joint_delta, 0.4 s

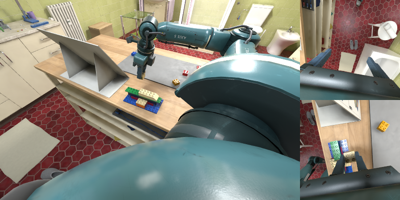R joints 69 80 -65 114 -94 84 14, 423 -372 120, 20 7 -98, 33 -94 0, 31. L joints 113 16 -98 31 -77 108 -150, 610 238 317, 0 0 -100, -25 97 0, 110. Torso joints 398. Base. Head -48 49. Camera 81 -58 462, 44 -48 -76, -74 -67 0

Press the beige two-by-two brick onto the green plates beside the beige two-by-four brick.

R520458443579453487640470 L501499500498500501499500 T499 B500500500
